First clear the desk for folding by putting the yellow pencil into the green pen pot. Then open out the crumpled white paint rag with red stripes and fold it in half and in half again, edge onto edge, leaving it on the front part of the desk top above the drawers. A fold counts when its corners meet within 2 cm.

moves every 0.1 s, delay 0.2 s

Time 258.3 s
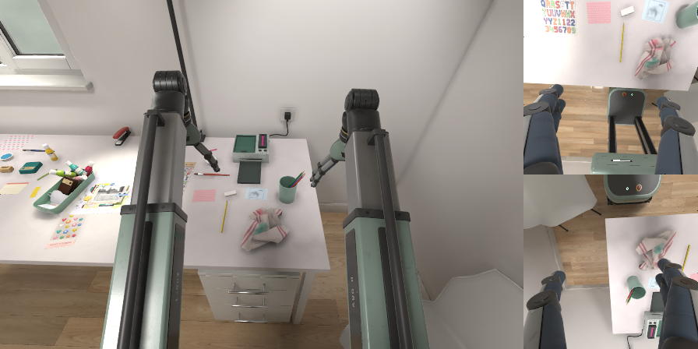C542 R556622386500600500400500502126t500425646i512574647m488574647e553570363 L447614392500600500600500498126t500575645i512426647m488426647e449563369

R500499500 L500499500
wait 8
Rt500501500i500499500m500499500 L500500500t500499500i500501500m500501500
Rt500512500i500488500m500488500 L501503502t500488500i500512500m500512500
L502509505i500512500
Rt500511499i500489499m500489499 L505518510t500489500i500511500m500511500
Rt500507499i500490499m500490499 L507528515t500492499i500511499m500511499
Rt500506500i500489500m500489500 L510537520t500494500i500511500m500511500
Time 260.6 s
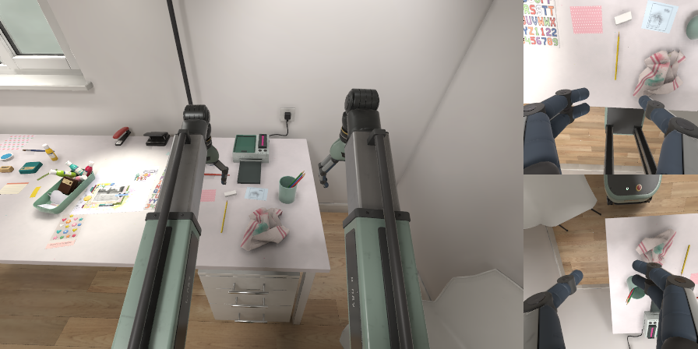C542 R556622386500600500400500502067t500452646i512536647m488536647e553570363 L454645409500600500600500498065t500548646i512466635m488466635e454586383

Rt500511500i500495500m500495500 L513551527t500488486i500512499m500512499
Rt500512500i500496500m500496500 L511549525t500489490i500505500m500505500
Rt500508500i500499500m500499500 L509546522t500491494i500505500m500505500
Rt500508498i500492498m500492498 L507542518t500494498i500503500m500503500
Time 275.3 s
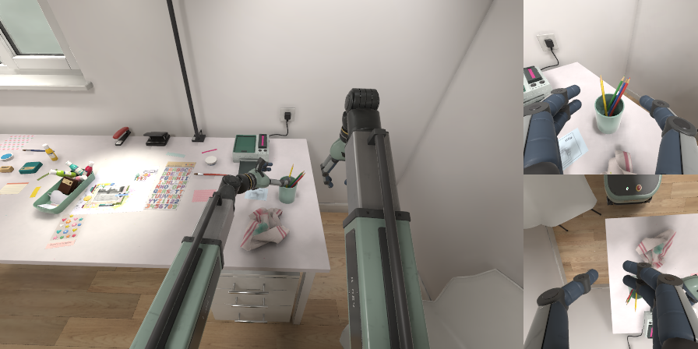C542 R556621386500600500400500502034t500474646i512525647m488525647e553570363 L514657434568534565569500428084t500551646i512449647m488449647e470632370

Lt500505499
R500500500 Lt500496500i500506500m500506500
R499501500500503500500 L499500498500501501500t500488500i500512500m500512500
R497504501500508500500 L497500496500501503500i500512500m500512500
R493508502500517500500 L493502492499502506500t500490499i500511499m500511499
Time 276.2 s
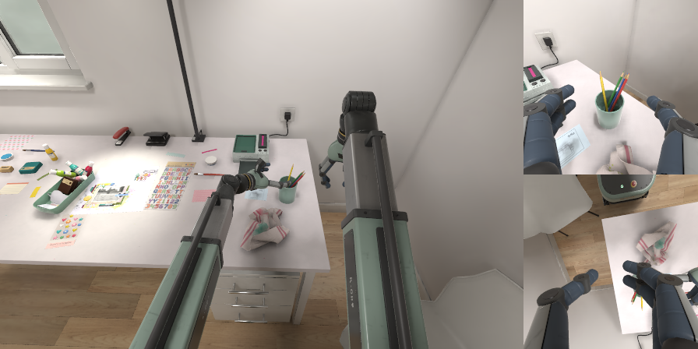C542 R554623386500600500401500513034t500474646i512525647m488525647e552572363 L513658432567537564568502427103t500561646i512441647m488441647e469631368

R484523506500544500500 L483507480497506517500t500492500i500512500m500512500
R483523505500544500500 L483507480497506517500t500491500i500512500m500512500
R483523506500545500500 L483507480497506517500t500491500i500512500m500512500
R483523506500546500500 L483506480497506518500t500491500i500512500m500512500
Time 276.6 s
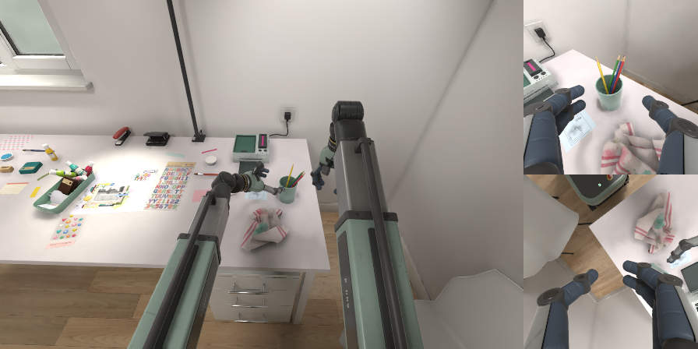C542 R549631388500600500418500558034t500474646i512525647m488525647e548577365 L508661426563551558561512422079t500553646i512457647m488458647e467626366

R483523506501546500500 L483506480497507518500t500491500i500511500m500511500
R483524506501546500500 L483505480496507517500t500491500i500505500m500505500
R484524505500546500500 L483504480496508516500t500489500i500505500m500504500
R483524505500545500500 L483503480495508516500t500488500
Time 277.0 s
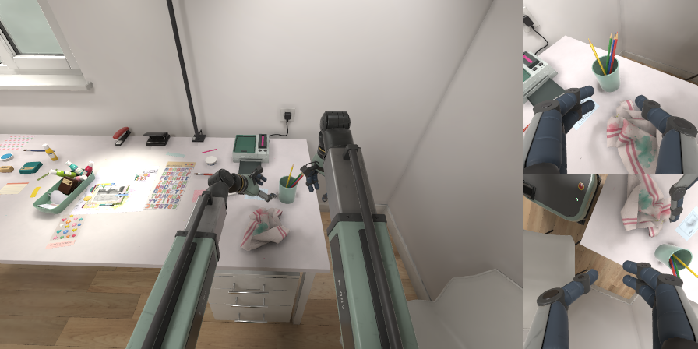C542 R544638390500600500456500590034t500474646i512525647m488525647e544584366 L502663419556565552553521418055t500543646i512470647m488471647e466622363

R483523505500545500500 L484502480495509516500t500498500i500502500
R483523506501546500500 L484501480495510516500t500491498i500508498m500508498
R483523506500546500500 L484501480495510516500t500495500i500501500m500501500
R483523506500546500500 L483502480494510515500t500490498i500506499m500506499
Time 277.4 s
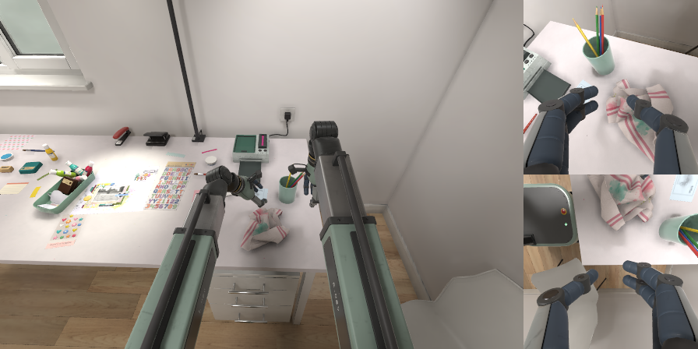C542 R539646392500600500504500600034t500474646i512525647m488525647e539590368 L497665413548576544541525412040t500531646i512475647m488474647e466618361

R484524506500546500500 L483502480494509515500t500498501i500497501m500497501
R484523506501546500500 L484502481494510515500
R484523506501545500500 L484504480494510515500t500502501
R484523505501546500500 L484506480493510514500i500498500
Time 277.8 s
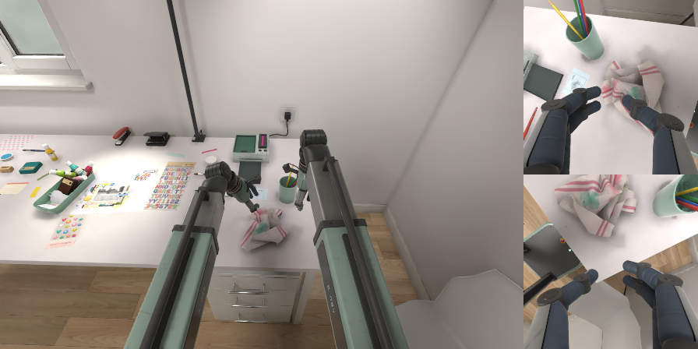C542 R533654394500600499552500585034t500474646i512525647m488525647e535596369 L491666406538586534527525407028t500524645i512479646m488479646e466614360

R483524506500546500500 L483509480493511514500
R483524506500546500500 L483511480492511513500
R483524506500546500500 L483513481492511513500
R484523505500545500500 L484514481492511513500
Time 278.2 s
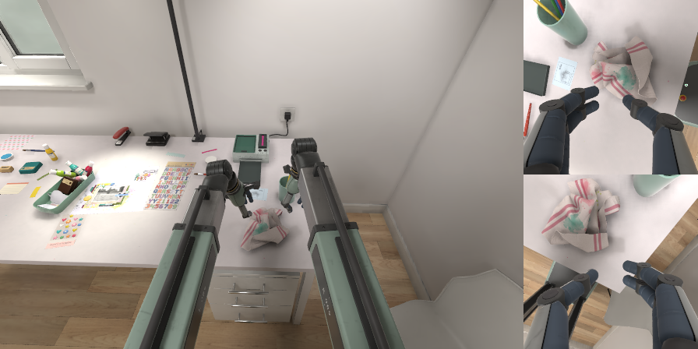C542 R528662396500600500587500549034t500474646i512525647m488525647e530603371 L486668399527593525512522403033t500526646i512475647m488476647e467612360

R483523505501545500500 L484514481492511513500
R483523505501545500500 L484514480492511512500
R484523506501545500500 L484514481491511512500
R485521505500542501500 L485514482492511511500
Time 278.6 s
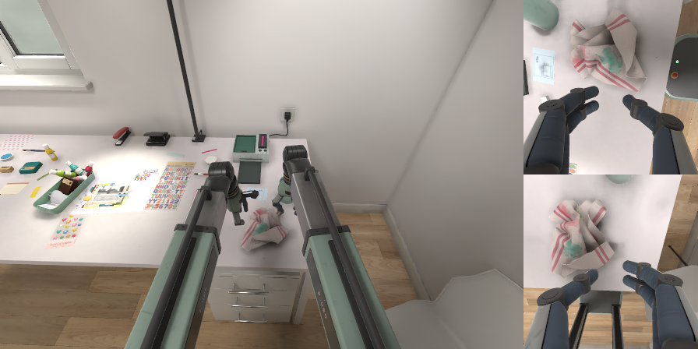C542 R523670398500600500600500502034t500474646i512525647m488525647e526609373 L480673393516598514498514401033t500526646i512475647m488476647e468613360

R487518505500537501500 L487512484493510510500
R490514503500528500500 L490509487495507508500
R493510502500520500500 L493506491496505506500
hold
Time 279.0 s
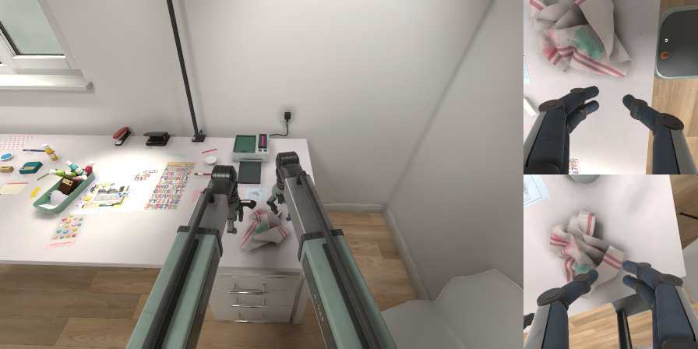C542 R518677399500600500590500456034t500474646i512525647m488525647e522615375 L475678387505600504485504401033t500526646i512475647m488476647e469616360

R498502501500506500500
hold
hold
hold
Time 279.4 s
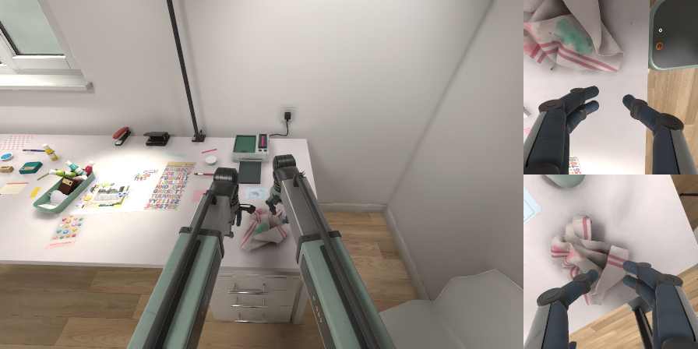C542 R516679400500600500581500441034t500474646i512525647m488525647e521617375 L473679385500600500480500402033t500526646i512475647m488476647e470617360

hold
R500504499
R500510498
R500519497
R501526496
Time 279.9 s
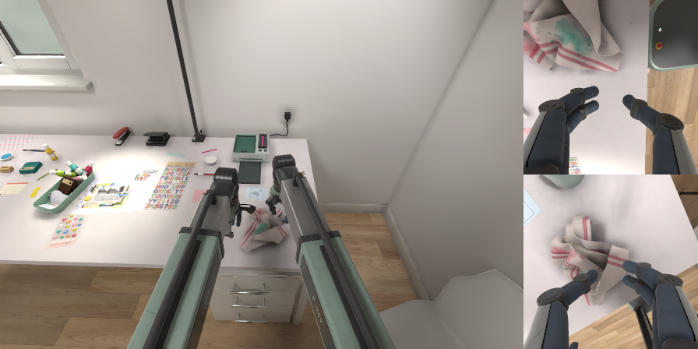C542 R516680400500600500580500440034t500474646i512525647m488525647e520618376 L473679385500600500480500402033t500526646i512475647m488476647e470617360

R501530496
R501530496500499499500
R500526497
R500521498
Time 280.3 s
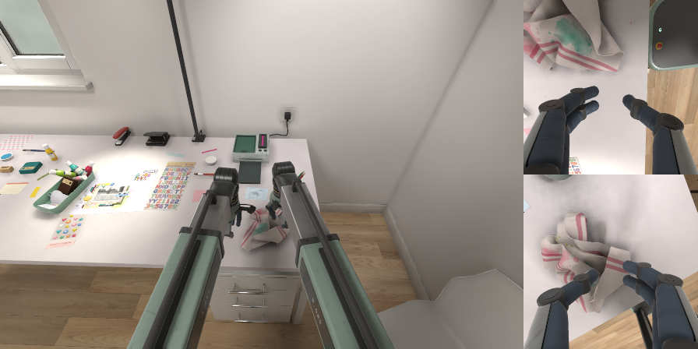C542 R516687399500600500580500441034t500474646i512525647m488525647e521624375 L473679385500600500480500402033t500526646i512475647m488476647e470617360

R500515500500500500500
R500511500
hold
hold
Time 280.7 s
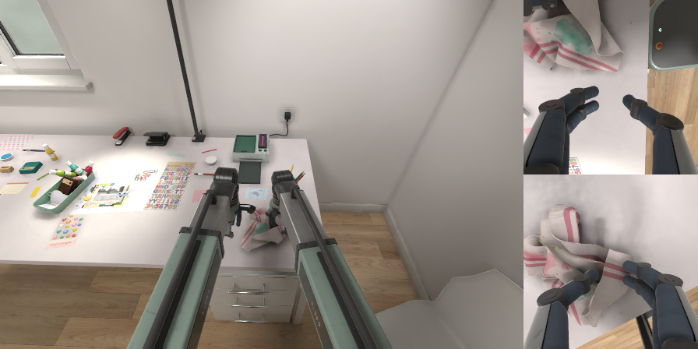C542 R516694398501600500581499441034t500474646i512525647m488525647e520630374 L473679385500600500480500402033t500526646i512475647m488476647e470617360

hold
hold
hold
R499501500495500494500
R499502501492500489500
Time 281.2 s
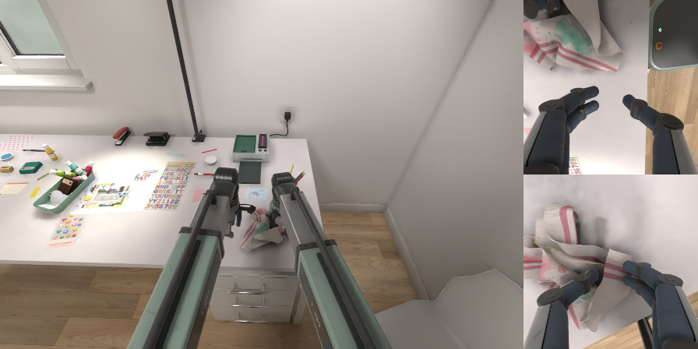C542 R516696398501600500581499441034t500474646i512525647m488525647e520632374 L473679385500600500480500402033t500526646i512475647m488476647e470617360

R499502501492500489500
hold
hold
hold
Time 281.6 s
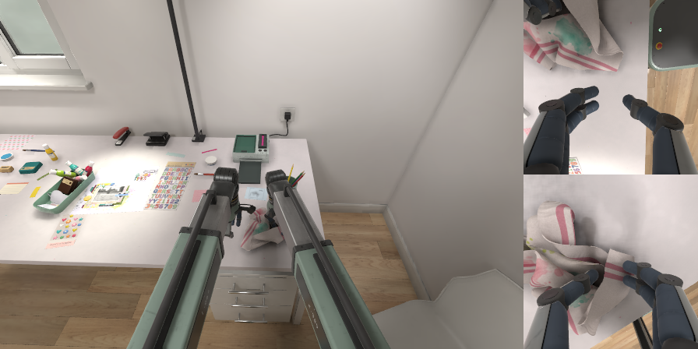C542 R516697398509599494580489441034t500474646i512525647m488525647e516632378 L473679385500600500480500402033t500526646i512475647m488476647e470617360

hold
Rt500505500i500495500m500495500
hold
Rt500506500i500495500m500495500
Rt500506500i500495500m500495500
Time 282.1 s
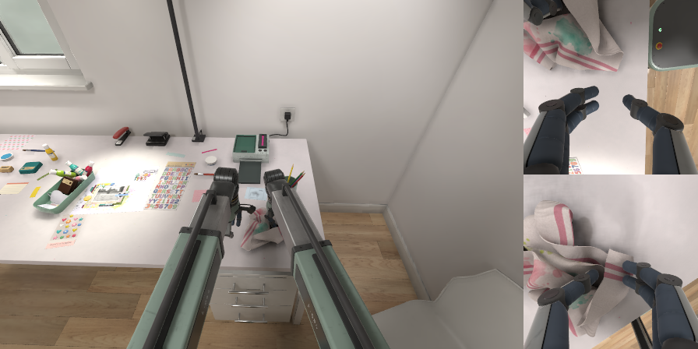C542 R516697398512599492580486442031t500475646i512523647m488523647e515633379 L473679385500600500480500402033t500526646i512475647m488476647e470617360

Rt500505500i500495500m500495500
Rt500505500i500495500m500495500
Rt500505500i500495500m500495500
Rt500505500i500495500m500495500
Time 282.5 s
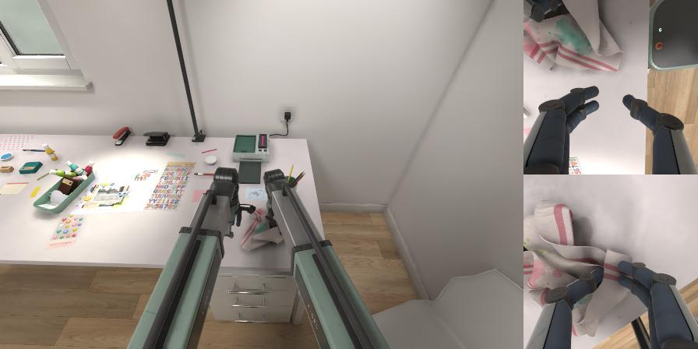C542 R516697398511599492580486442020t500482646i512518647m488518647e515633379 L473679385500600500480500402033t500526646i512475647m488476647e470617360

Rt500505500i500495500m500495500
Rt500505500i500495500m500495500
Rt500505500i500495500m500494500
Rt500505500i500494500m500494500
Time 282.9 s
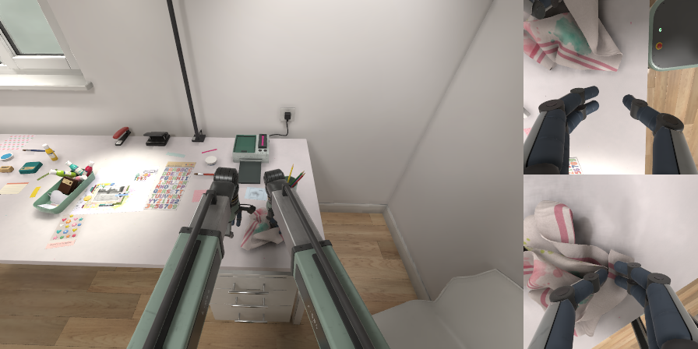C542 R516697398511599492580486442008t500487646i512513647m488513647e515633379 L473679385500600500480500402033t500526646i512475647m488476647e470617360

Rt500506500i500494500m500494500
Rt500506500i500494500m500494500
Rt500506499i500494499m500493499
Rt500509496i500493497m500492497
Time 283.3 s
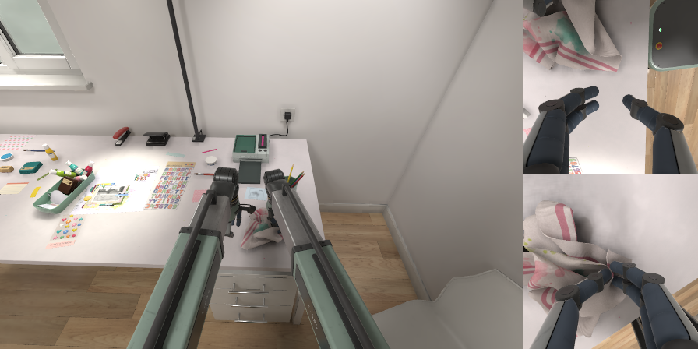C542 R516697398511599492580486442000t500492647i512507648m488507648e515633379 L473679385500600500480500402033t500526646i512475647m488476647e470617360

Rt500523487i500482491m500481490
Rt500533477i500473484m500473484
R500498500t500536473i500471482m500470481
R500495499t500536474
R501490498501500502500
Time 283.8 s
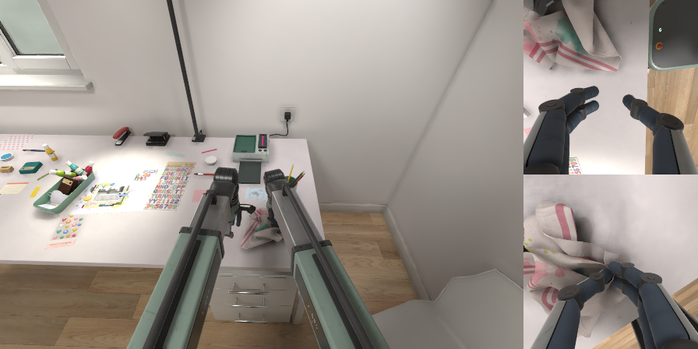C542 R516697398511599492580486442000t500494647i512505647m488506648e515633379 L473679385500600500480500402033t500526646i512475647m488476647e470617360

R502483497503500504500
R503476496504500505500m500471482
R503472495505500506500
R503471495505500506500
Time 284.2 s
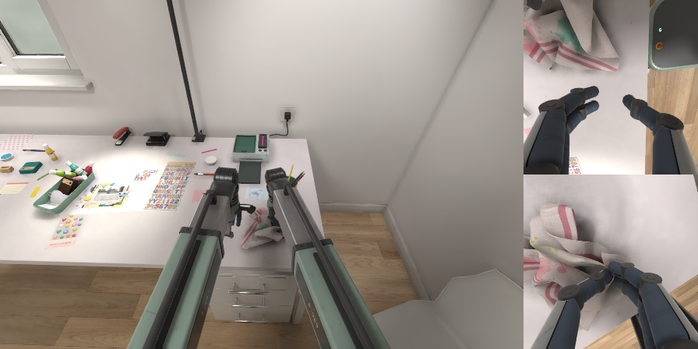C542 R516694398509599493580489441000t500494646i512505647m488505648e516631378 L473679385500600500480500402033t500526646i512475647m488476647e470617360

R503475496504500506500
R503480497503500505500
hold
R501493499
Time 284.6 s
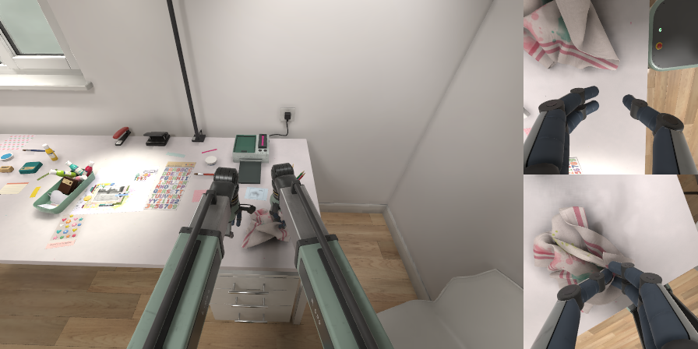C542 R517686397503600498581497441000t500494646i512505647m488505648e520623373 L473679385500600500480500402033t500526646i512475647m488476647e470617360

hold
hold
hold
hold
